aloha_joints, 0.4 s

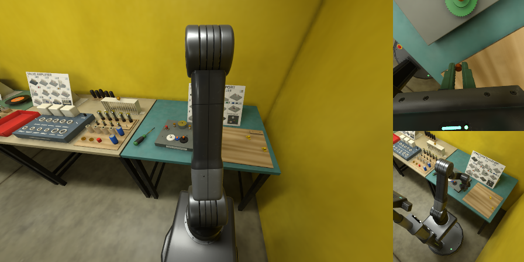R joints -10 32 106 -1 42 -51, 459 6 926, 0 -1 -100, 88 -47 1, 12. Torso joints 481. Base. Head 8 43. Camera -87 12 1527, 72 10 -69, 14 -99 0
[-0.182, 0.565, 1.847, -0.012, 0.726, -0.885, 0.11, 0.481, 0.000, 0.000, 0.000, 0.141, 0.759]

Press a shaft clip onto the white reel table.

[-0.405, 0.577, 1.757, -0.002, 0.802, -0.669, 0.00, 0.481, 0.000, 0.000, 0.000, 0.140, 0.759]
